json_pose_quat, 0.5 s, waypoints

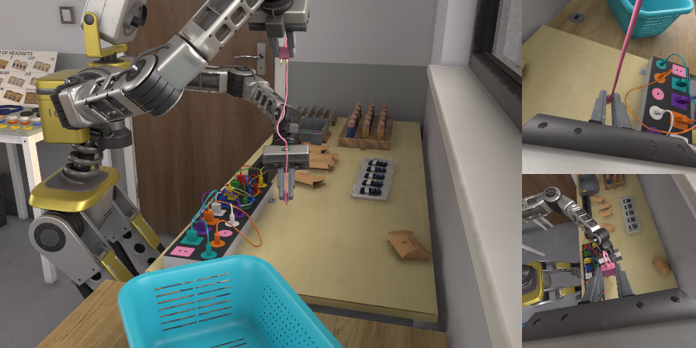R 493 -201 1203, 9 64 -77, 99 -14 0, 22. L 501 -147 865, 4 -71 -70, -100 1 -6, 11. Base. Camera 548 -1262 1320, -9 94 -34, 100 10 0
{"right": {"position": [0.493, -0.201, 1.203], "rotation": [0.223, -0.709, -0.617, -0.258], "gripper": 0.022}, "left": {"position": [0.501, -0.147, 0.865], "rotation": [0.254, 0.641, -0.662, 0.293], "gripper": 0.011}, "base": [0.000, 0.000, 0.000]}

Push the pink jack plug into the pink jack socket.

{"right": {"rotation": [0.223, -0.709, -0.617, -0.259], "gripper": 0.000}, "left": {"position": [0.500, -0.148, 0.865], "rotation": [0.260, 0.642, -0.659, 0.294], "gripper": 0.000}, "base": [-0.038, 0.003, -0.168]}
